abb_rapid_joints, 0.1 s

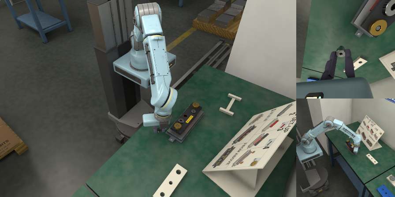R joints 43 44 2 84 -19 62 -11, 500 -389 921, -1 0 -100, 71 71 -1, 22. Torso joints 500. Base. Camera 787 -809 1630, -45 53 -72, 78 63 -2
MoveAbsJ [42.6,43.5,2.1,83.9,-19.1,62.0,-11.4], vmax, fine, tool0;
g_MoveTo 21.7;
Set_torso [500.2];
Set_base [0.0,0.0,0.0];

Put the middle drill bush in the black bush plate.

MoveAbsJ [37.9,39.6,1.9,89.9,-18.0,59.5,-6.0], vmax, fine, tool0;
g_MoveTo 0.0;
